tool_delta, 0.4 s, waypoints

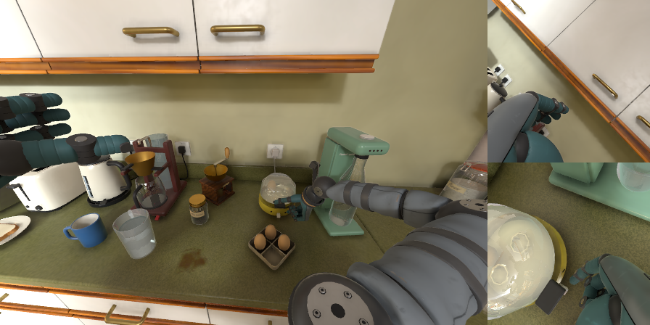R 156 451 502, -74 55 39, 65 72 23, 55, tips 15 -1 124, 15 94 125, 6 44 74, -10 40 67, -21 39 60. L -159 38 158, 49 -4 87, 85 20 -48, 96, tips 15 12 123, 21 -106 124, 4 -106 125, -13 -107 122, -28 -104 102. Camera 547, 0 45 89, 100 0 0

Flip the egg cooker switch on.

R501518511519508526501t500500500i499501500m500500499r500500500l500500500 L500500500500500500500
